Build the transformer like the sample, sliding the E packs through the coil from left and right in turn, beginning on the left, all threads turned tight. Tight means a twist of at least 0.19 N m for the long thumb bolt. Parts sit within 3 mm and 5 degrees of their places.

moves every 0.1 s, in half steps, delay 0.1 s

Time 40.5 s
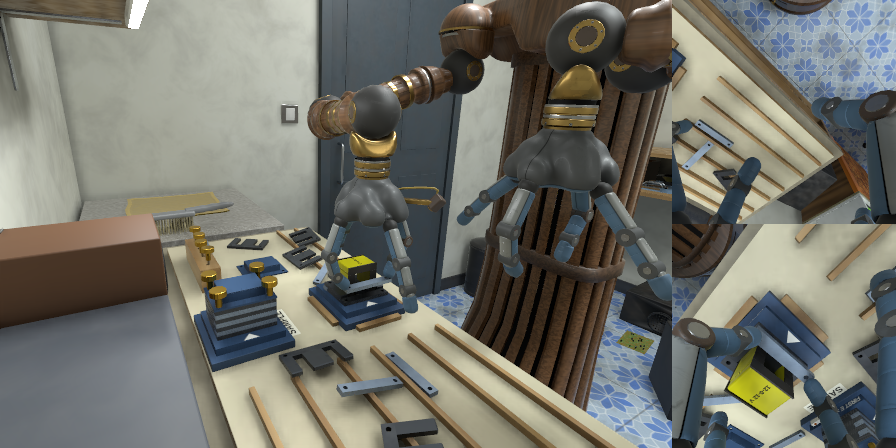C518 R517575407500600501412501452075t500454679i621500675m500548679r378500675e498508510 L576549376500600500587500549088t500554679i646500657m500446679r354500658e672476337

Re502504500
hold
hold
R499504506
R497510507500500502500
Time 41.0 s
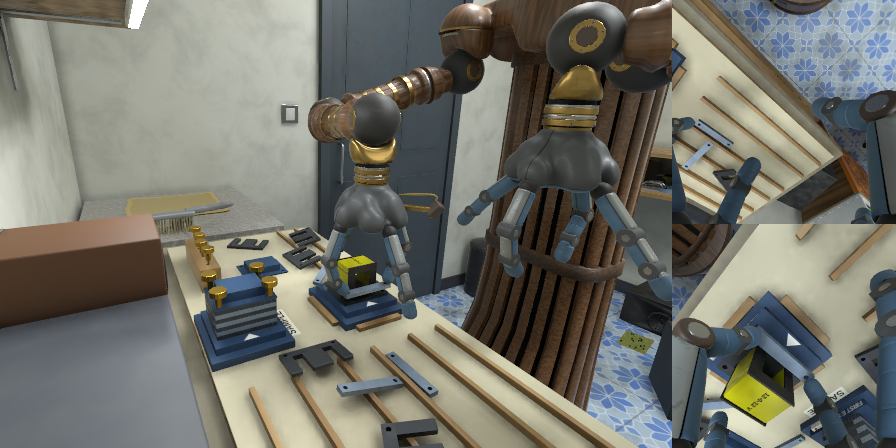C518 R517575408500600500413500451075t500454679i621500675m500548679r378500675e498509510 L576550376500600500587500549088t500554679i646500657m500446679r354500658e672476337

R497512507
R499508506
R499504504t500507497i506500496m500487495r494500496
Rt500499499i514500491m500497498r484500489
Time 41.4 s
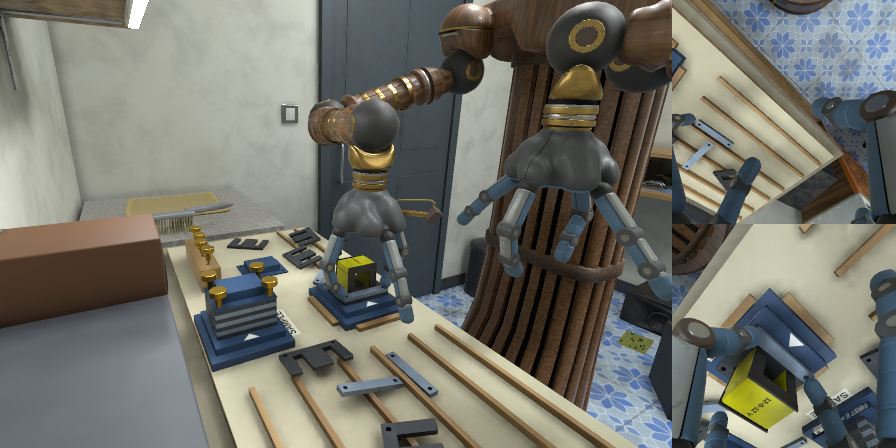C518 R516578408499600500413500452075t500454679i621500675m500548679r378500675e498510511 L576550376500600500587500549088t500554679i646500657m500446679r354500658e672476337

Rt500494500i522500485m500505500r483500488
Rt500493500i519500486m500507500r484500489
Ri512500490r489500491
Rt500498500
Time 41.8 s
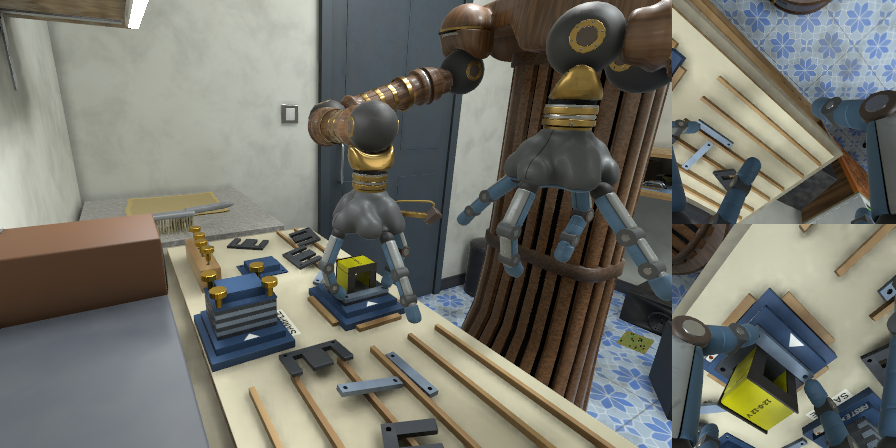C518 R516578408499600500413500452086t500447679i643500661m500552679r359500662e498510511 L576550376500600500587500549088t500554679i646500657m500446679r354500658e672476337

Ri505500496m500501500
Ri503500497
Ri504500497
Ri501500499
